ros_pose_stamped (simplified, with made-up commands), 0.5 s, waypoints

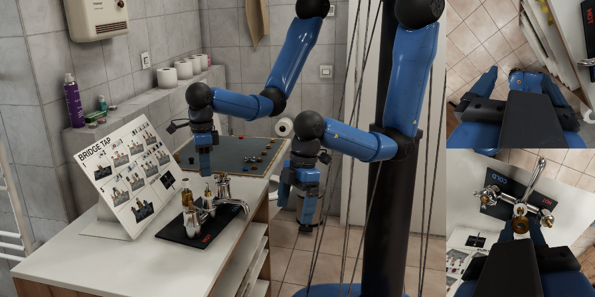R 591 -54 1080, 0 0 -100, 34 94 0, 35. L 465 215 1032, 20 0 -98, 0 -100 0, 94. Base. Camera 1003 980 1564, -39 -85 -36, -90 44 -7
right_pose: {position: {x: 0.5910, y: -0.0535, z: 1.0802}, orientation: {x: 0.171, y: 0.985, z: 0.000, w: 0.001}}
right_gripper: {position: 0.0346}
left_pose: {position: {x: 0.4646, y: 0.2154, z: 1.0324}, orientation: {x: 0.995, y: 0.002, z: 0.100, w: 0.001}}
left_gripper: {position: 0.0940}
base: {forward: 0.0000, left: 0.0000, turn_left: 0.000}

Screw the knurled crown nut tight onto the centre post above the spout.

right_pose: {position: {x: 0.5910, y: -0.0529, z: 1.0327}, orientation: {x: 0.172, y: 0.985, z: 0.001, w: 0.001}}
right_gripper: {position: 0.0240}
left_pose: {position: {x: 0.4642, y: 0.2146, z: 1.0326}, orientation: {x: 0.995, y: 0.001, z: 0.100, w: 0.001}}
base: {forward: 0.0001, left: -0.0002, turn_left: 0.000}
